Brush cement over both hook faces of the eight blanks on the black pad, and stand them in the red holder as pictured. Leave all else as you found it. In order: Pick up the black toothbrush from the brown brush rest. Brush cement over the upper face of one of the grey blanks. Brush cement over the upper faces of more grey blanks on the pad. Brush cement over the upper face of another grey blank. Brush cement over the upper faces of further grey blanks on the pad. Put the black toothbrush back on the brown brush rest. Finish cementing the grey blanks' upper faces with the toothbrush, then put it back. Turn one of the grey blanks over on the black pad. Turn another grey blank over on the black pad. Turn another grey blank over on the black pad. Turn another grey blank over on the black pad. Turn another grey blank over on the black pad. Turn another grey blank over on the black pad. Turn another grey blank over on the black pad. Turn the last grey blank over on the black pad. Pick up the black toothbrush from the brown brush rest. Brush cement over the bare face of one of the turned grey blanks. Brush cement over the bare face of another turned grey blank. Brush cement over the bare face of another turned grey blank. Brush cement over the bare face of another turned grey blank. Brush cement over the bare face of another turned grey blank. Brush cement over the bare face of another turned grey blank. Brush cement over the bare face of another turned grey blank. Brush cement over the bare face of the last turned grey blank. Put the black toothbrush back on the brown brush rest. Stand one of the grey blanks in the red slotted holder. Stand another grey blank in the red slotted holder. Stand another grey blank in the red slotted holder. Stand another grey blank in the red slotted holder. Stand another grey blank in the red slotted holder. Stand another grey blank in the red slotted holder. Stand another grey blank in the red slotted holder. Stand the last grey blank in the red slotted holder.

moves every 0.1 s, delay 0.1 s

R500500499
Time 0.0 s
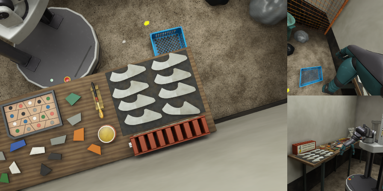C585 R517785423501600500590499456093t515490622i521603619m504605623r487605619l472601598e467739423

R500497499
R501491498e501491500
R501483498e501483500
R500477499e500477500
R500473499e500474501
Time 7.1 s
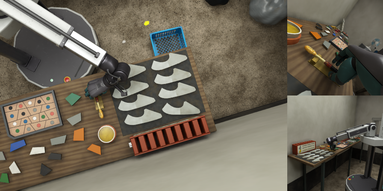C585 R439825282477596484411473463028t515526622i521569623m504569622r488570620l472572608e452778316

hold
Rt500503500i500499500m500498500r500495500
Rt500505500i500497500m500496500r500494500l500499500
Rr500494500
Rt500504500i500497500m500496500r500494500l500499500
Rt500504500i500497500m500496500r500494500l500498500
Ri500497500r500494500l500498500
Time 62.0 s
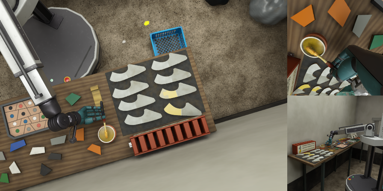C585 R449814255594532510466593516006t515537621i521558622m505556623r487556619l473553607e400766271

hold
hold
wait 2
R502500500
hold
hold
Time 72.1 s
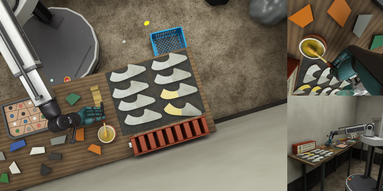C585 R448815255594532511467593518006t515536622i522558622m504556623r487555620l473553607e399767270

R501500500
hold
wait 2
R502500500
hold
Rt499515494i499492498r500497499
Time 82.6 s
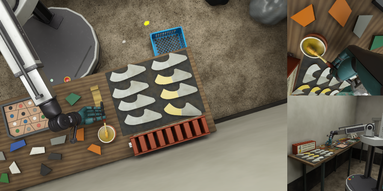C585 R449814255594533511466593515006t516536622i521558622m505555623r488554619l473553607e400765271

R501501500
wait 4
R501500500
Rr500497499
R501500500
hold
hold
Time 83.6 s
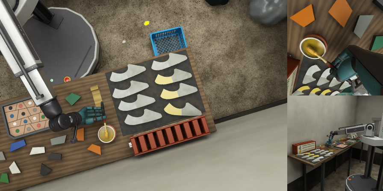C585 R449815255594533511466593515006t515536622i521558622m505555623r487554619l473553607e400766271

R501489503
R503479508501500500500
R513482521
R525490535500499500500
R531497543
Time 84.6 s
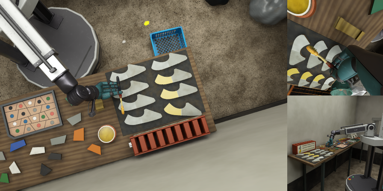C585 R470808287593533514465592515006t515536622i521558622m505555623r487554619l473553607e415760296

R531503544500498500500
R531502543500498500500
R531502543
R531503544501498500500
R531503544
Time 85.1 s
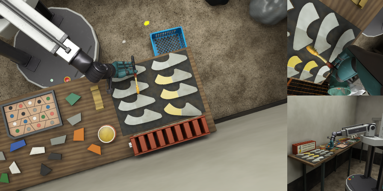C585 R489810314593534516464592514006t515536622i521558622m505555623r487554619l473553607e431761319

R531503543500498500500
R530507542500498500500
R529510540
R523511531
R516510521
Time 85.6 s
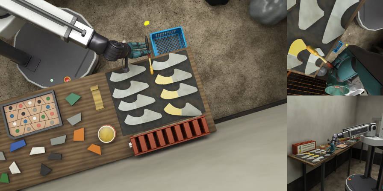C585 R503813335592534518464592513006t515536622i521558622m505555623r487554619l473553607e443763333

R508506510
R503502501
hold
hold
R500500499
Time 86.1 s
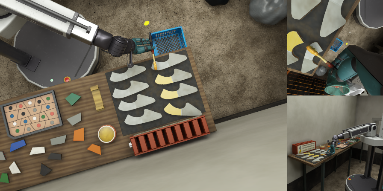C585 R506815339592533518464592513006t515536622i521558622m505555623r487554619l473553607e447766338

hold
hold
R499500498
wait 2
Rt499517493
hold
R501506499
R501517500499499499500
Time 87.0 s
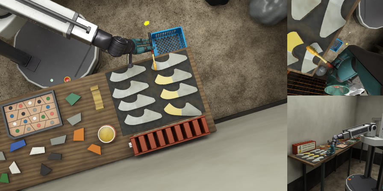C585 R506816338592533518464592513006t515536622i521558622m505555623r487554619l473553607e447767338

R499518510
R495509527
R503502524r501496498
R522499498
R538500487
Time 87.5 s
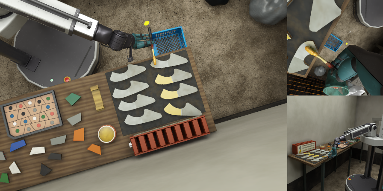C585 R507821346593533519465593512006t514536622i521557622m505556623r487555620l473553607e446771344

R547501499
R529500502
R490499488
R460499480
R448500486
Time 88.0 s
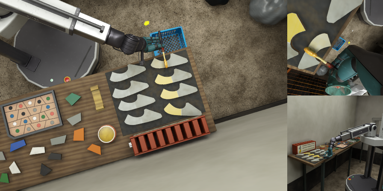C585 R516821341593533519465593512006t514536622i521557622m505556623r487555620l473553607e458771340

R461500503
R489500522
R519501522
R541501504t501517493r501496499
R548500492
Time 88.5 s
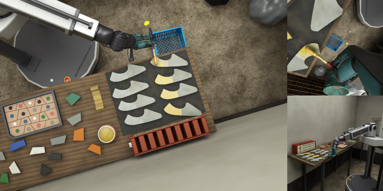C585 R509821346593533519465593512006t514536622i521557622m505556623r487555620l473553607e447771344

R543500490
R516500489
R479500485
R454500487
R447499493
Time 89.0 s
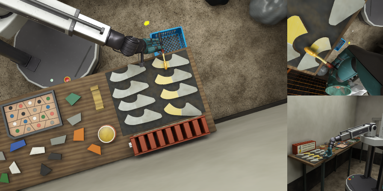C585 R516821340593533519465593512006t514536622i521557622m505556623r488555620l473553607e458771339

R463500507
R491500524
R520501523t502517493r500495498
R541501504
R548501491
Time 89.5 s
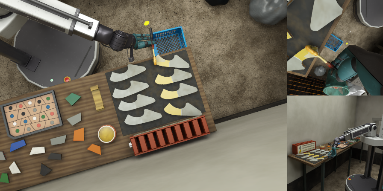C585 R509821346593533519465593512006t515536622i521557622m505556623r487555620l473553607e447771344

R543501489
R517500488
R480499485
R454499487
R446499494
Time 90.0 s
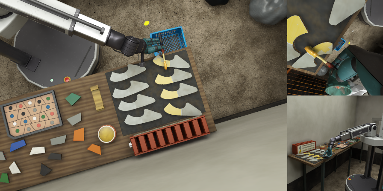C585 R516821340593533519465593512006t515536622i521557622m505555623r487554620l473553607e459771339

R463500508
R491501524
R520501523
R541501503
R545500491
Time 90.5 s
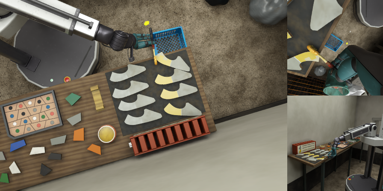C585 R512821346593533519465593512006t515536622i521558622m505555623r487553619l473553607e452771343

R537500493
R512500493
R477500487
R455499486
R450499493
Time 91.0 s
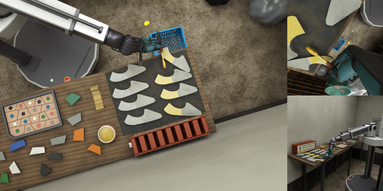C585 R511821340593533519465593512006t515536622i521558622m505555623r487553619l473553607e451771339

R459493498
R472481497
R479478487
R478485471
R476491461500501500500
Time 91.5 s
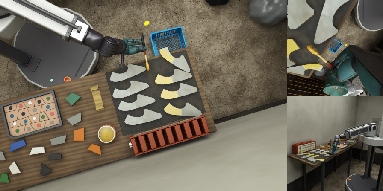C585 R494813334593533519465593512006t516536622i521558622m505555623r487552619l473553607e435764335

R476495457500502500500
R475497456
R475497456500502500500
R476497457
R476498456
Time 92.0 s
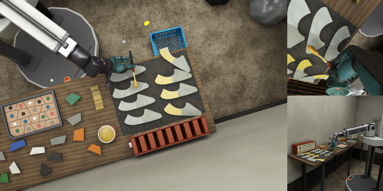C585 R481811313593532517465593513006t516536622i521558622m505555623r487552619l473553607e426762321

R476498456500502500500t499517493i500493498r501498499
R476497455
R475497456500502501500
R475497456
R476497456500502500500
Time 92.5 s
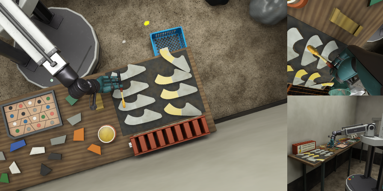C585 R466809287593533515465593514006t515536622i522558622m505555623r488553619l473553607e413761298

R476497456
R476497456499502500500
R476497456
R478501459
R482508464500502500500
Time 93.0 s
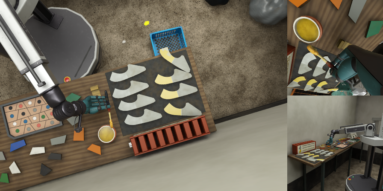C585 R452808263594533513466593515006t515536622i522558622m505555623r488553619l473553607e403760278

R488514472
R494518484
R499515493
hold
hold
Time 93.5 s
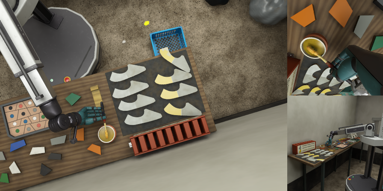C585 R449815255594532511466593515006t515536622i522558622m505555623r488554619l473553607e400766271

R501500500
hold
hold
hold
R501500501
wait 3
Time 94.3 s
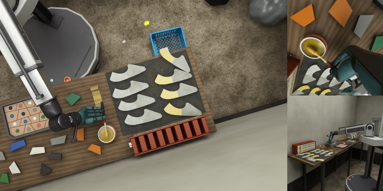C585 R449815255594533511466593515006t515536622i522558622m505555623r488553619l473553607e400766271

R502490502501500501500
R504480507
R513482521t500517493r500498499
R523489536500499500500
R528496543500498500500
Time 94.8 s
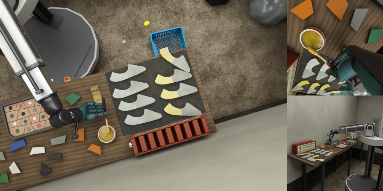C585 R453808262594534511465592516006t515536622i522558622m505555623r488553619l473553607e402761275

R530500544
R530502544500499500500
R530502544
R530502545501498500500
R529502544
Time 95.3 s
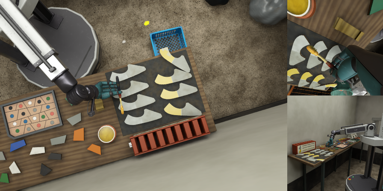C585 R469808287593534513465592515006t515536622i522558622m505555623r488553619l473553607e414760296

R530502544500498500500
R530502544
R530502544
R530502544501498500500
R530502544
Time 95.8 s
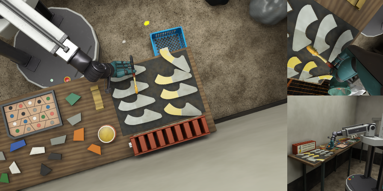C585 R485809312593534515464592514006t515536622i522558622m505555623r488553619l473553607e427760316

R530502545
R530502544500498500500
R530502544
R530502543
R530503543501498500500
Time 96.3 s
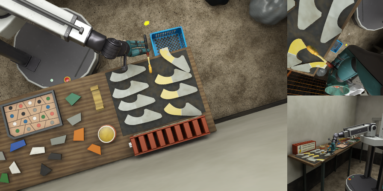C585 R502810337592534517464592513006t515536622i522558622m505555623r488553619l473553607e441761335

R530507542
R528510539
R522511531
R515510521
R507505509
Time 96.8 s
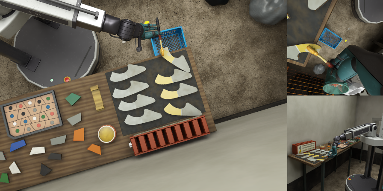C585 R516815358592534519463592513006t515536622i522558622m505555623r488553619l473553607e455765352

R502501502
hold
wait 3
R500500498
R500500497
Rr500499500
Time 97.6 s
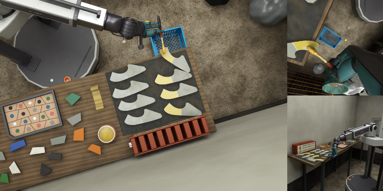C585 R517815359592534519463592513006t515536622i522558622m505555623r488553619l473553607e456766354

hold
hold
R500510500499500500500
R502519502498500501500
R513515513498500501500r501497499
